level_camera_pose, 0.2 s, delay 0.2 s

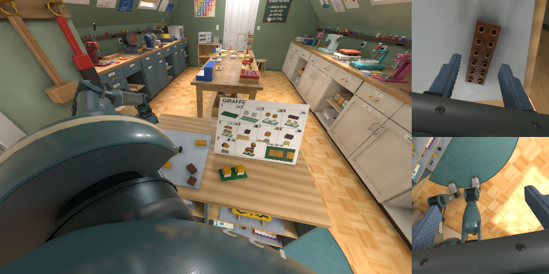R 437 259 -65, 0 100 0, 64 0 -77, 110. L -317 516 630, 1 100 0, -88 1 48, 50. Base. Head 50 41. Camera 574, 0 66 75, 100 0 0
R609565234500600500564500423110 L421629407501600500412501548050 B500500500 E500500

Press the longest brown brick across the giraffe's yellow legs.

L420636407 E499500
